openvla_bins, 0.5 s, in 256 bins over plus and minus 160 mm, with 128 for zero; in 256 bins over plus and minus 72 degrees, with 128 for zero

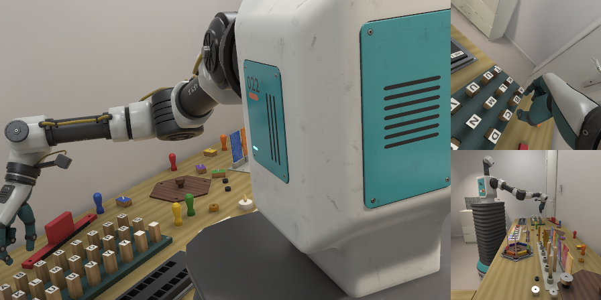R -415 205 922, 10 94 32, -43 33 -84, 22, tips 15 21 124, 15 72 125, 7 44 74, -10 40 66, -21 39 60. Base. Camera 546, -10 -94 -32

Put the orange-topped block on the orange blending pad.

128 128 128 128 128 128 58 128 128 128 128 128 128 128 128 128 128 128 128 128 128 128 126 124 141
